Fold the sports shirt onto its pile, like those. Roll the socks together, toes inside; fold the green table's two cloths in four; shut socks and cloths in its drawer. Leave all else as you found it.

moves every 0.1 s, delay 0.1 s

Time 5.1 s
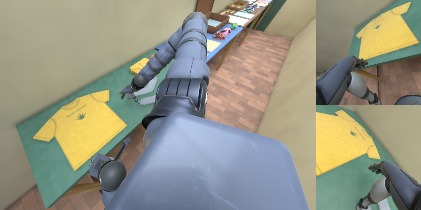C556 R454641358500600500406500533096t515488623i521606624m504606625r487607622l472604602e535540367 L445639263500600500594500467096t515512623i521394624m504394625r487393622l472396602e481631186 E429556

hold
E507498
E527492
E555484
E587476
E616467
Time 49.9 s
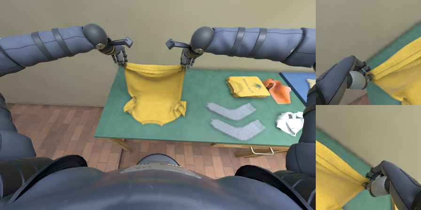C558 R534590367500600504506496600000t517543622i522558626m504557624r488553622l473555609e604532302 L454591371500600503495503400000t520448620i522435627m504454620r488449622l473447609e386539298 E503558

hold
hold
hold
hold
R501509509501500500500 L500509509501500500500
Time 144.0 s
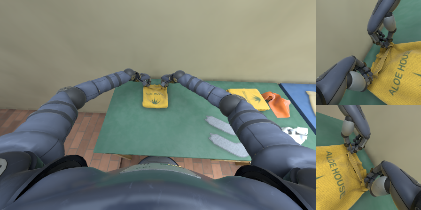C558 R514654389496600506447493585000t516548620i521555625m504556625r488552622l473553609e576588305 L480654391505600506439507421000t517455622i522442625m504444624r487447622l472446609e416583310 E503558

R501505505497500498500 L500505505497500503500
R501506506496500498500 L500505506497500503500
R501505506496500498500 L500505506497500503500
R501503504t501504499i499494498m500497499r500502500l499502500 L500503504t500493497i499509497m500503499r500499500l500498500
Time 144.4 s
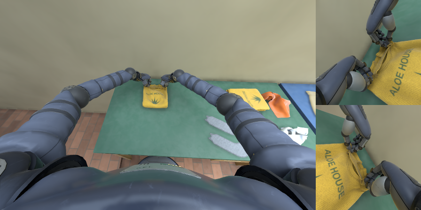C558 R514656391499600502447497585000t516548620i521555625m504556625r488552622l473553609e572588306 L479656393501600502439502421000t517455622i522442625m504444624r487447622l472446609e420583311 E503558

Rt500493503i500501500m500502500r500507500l500506500 L500500502t499504501i499502499m500497500r500494500l500493500
R500499500t499485504i500506501m500505501r500508500l498510500 Lt498512503i499497500m500495501r500491500l500492500
Rt499484503i500506500m500506500r500509500l500506500 Lt498513503i499496500m500494501l500493500
R500500501t500485502l500506500 Lt498511502l500495500
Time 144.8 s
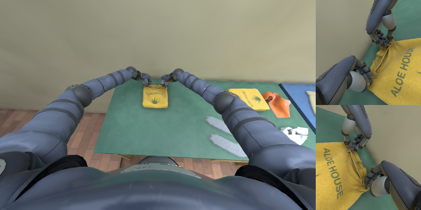C558 R514656392500600500447500585000t515543622i521557625m504558625r488557622l472559609e569587307 L479656394500600500438500421002t516459623i521442625m504442624r487442622l472440609e423583312 E503558

Rt500494501r500503500 Lt499505500
R500500500t500499500 Lt500501500
Rt500498500i500504500m500503500r500504500l500504500 L500500500t500503500i500497500m500497500r500496500l501496500
Rl500504500
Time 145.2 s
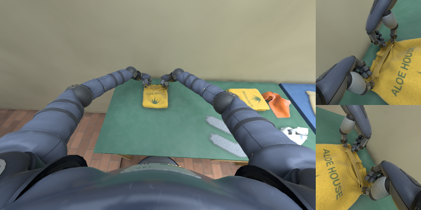C558 R514656392500600500447500585016t515531624i521562625m504562625r488562622l472564609e569587307 L479656394500600500439500421016t515469624i521438625m504438625r487438622l472435609e423583312 E503558

R500500500 L500500500499500500500t500503500m500497500
Ll500499500
Rt500495500i500504500m500504500r500504500l500504500 Lt500504500i500496500m500496500r500496500l500497500
Lt500504500i500496500l500496500
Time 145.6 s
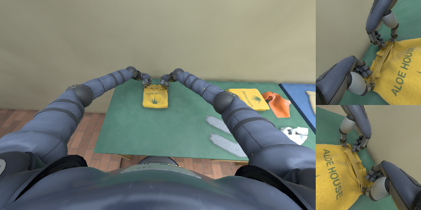C558 R514656392500600500447500585021t515529624i521565625m504565625r488566622l472568609e569587307 L479656394500600500438499421022t515471624i521435625m504434625r487434622l473432609e423583312 E503558

L500500501
hold
R500500501
R501498503 L500498502
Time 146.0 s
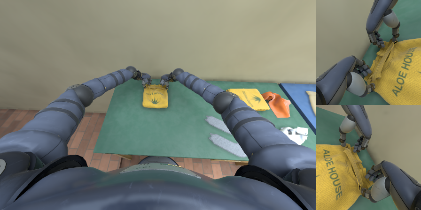C558 R514656392500600500447500585029t515525624i521569625m504569625r488570622l472572609e569587307 L479656394500600500439500421029t515475624i521431625m504431625r487430622l473428609e424583312 E503558

R502496506 L499496505
R503496507 L498495507
R503496507 L498496508
R502496507 L499497507
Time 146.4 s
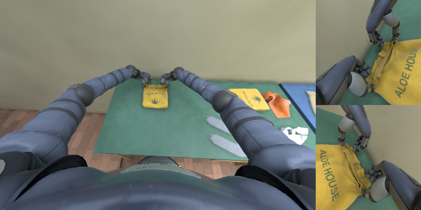C558 R515655394500600500447500585029t515524624i521569625m504569625r488570622l472572609e567586308 L479655396500600500439500421029t515475624i521431625m504431625r487430622l473428609e425582313 E503558

R502495506 L499496506501500500500
R504492502502500501500 L496492502502500498500
R506488497504500502500 L494487498504500497500e479494497
R507487494505500503500e530499495 L493486495505500496500
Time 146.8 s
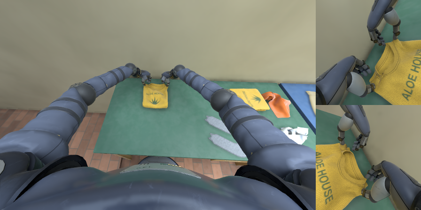C558 R516653396499600501447499585030t515524624i521569625m504569625r488570622l472572609e567585308 L478653398501600501438501421029t515475624i521431625m504431625r487430622l473428609e425582313 E503558

R506486494506500504500 L494485495505500496500
R506486495506500504500 L493487495505500496500
R506487493504500503500 L493487494505500496500
R508486486502500502500 L490486487
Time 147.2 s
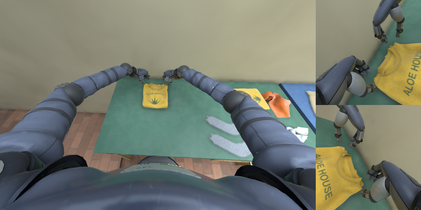C558 R518647395494599510448489584030t515524624i521569625m504569625r488570622l472572609e579585306 L475647397506599509439511422029t515475624i521431625m504431625r487430622l473428609e415580311 E503558

R510485478501500501500 L488484480
R511484474 L487484476
R510484473 L488484474
R510485474 L487484475
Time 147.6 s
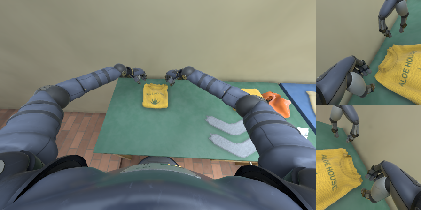C558 R522641387493599512448486584030t515524624i521569625m504569625r488570622l472572609e591585301 L471641390508599511439514422029t515475624i521431625m504431625r487430622l473428609e403577305 E503558

R509486476 L488486477
R506491485 L492492486
hold
L500500500
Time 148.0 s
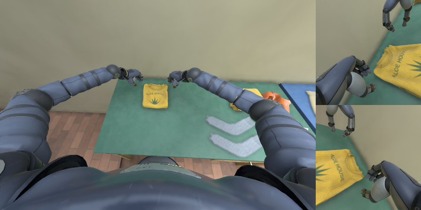C558 R526635377493599512448486584030t515524624i521569625m504569625r488570622l472572609e600584296 L466635381508599511439514422029t515475624i521431625m504431625r487430622l473428609e394574300 E503558

hold
hold
hold
R491500487500505500500t500498500i500502500m500502500r500502500l500502500 L513499507499497501500t500502500i500498500m500498500r501498500l500499500
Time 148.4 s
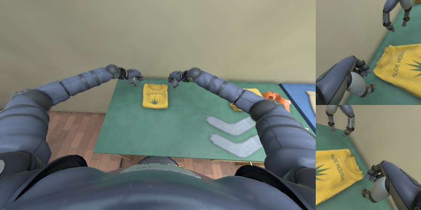C558 R526635377492599512448486584030t515524624i521569625m504569625r488570622l472572609e600584296 L466635380508599511439514422029t515475624i521431625m504431625r487430622l473428609e393574299 E503558

R482500476501511500500t500496500i500504500m500504500r500503500l500504500 L526499515498494501500t500504500i500497500m500497500r501497500l500497500
R477501471501514500500r500503500 L532498518497493501500t500503500e531502522
R478500472501514500500t500496500i500504500m500504500r500504500l500504500 L531498518498492502500t500504500i500497500m500497500r500497500l500496500e532500521
R477500472501513500500 L531498517498492502500l500498500
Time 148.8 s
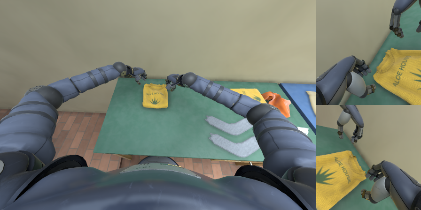C558 R520635369494599513459485590036t515521624i521572625m504572625r487573622l472575609e599589294 L474635385507599509444511418034t515478624i521429625m504429625r488428622l473426609e402575305 E503558

R477499472501513500500t500497500i500503500m500504500r500503500l500503500 L531498516498492502500t500503500i500497500m500497500r500497500l500497500
R478500471501514501500r500502500e481516498 L531498517498492501500
R478500472501514501500 L529499516498493501500
R475501478502513500500 L522501511498495502500
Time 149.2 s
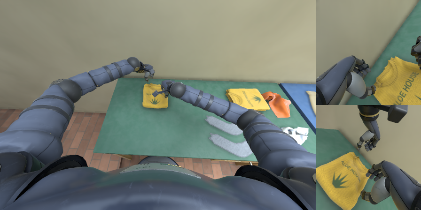C558 R511635357496599516478483596043t515518624i521576625m504576625r487576622l472578610e592597292 L488634393503600505454506411040t515481624i521426625m504425626r488425622l473423609e417576313 E503558

R470503484502513499500 L515504505497497502500
R468504487502514499500 L510505502497497501500
R470503488502513500500 L508505501498498501500
R482502492501508500500 L505503501499499501500
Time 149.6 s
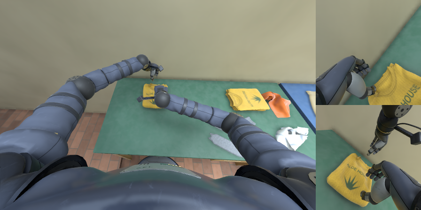C558 R499636350499598520498480598044t515518624i521576625m504577625r487577622l472579609e577604293 L495635396501600501460501408041t514481624i521425625m504425626r488424622l473422609e428576316 E503558

R494500497 L503501500
hold
R501500500
hold
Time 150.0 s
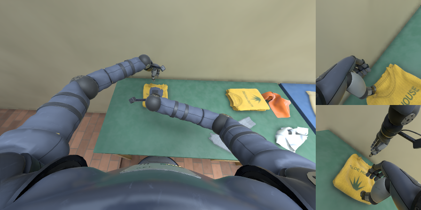C558 R494636348501598521505479598044t515518624i521576625m504577625r487577622l472579609e570606292 L496636396500600500461500408041t514481624i521425625m504425626r488424622l473422609e430576317 E503558

hold
L499500500
hold
hold
